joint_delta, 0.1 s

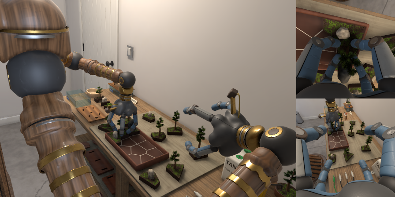R joints 93 49 -66 109 121 -91 77, 533 -393 336, 23 91 -34, 62 -41 -67, 132, tips 0 -76 179, 75 0 179, 0 76 179, -75 0 179. L joints 43 70 -102 119 70 -93 45, 521 111 68, -6 4 -100, -83 55 7, 45, tips 0 33 179, 32 0 179, 0 -32 179, -32 0 179. Torso joints 397. Base. Camera -12 -808 690, 56 74 -38, 81 -58 6

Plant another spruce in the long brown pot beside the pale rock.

R500500500500500500500501t500500500i500500500m500501500r500500500 L499500501499500500500502t500501500i502500500m500498500r498500500 B500500500
